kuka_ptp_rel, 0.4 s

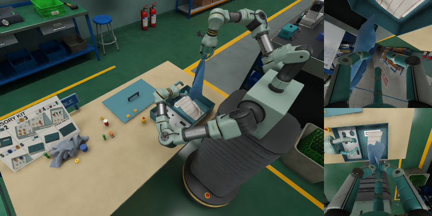R joints 124 23 -98 93 -97 116 -25, 462 -84 470, 1 0 -100, -57 -82 0, 0, tips 0 -8 149, 7 6 149, -3 5 146. L joints 46 38 -46 95 -87 72 68, 498 51 245, -2 -93 -37, 54 30 -78, 45, tips 0 31 147, 26 -15 147, -26 -15 147. Torso joints 455. Base. Camera 18 794 1062, 42 -48 -77, -70 -71 5

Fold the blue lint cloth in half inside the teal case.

R: GRIP(4.9)
L: GRIP(44.9)
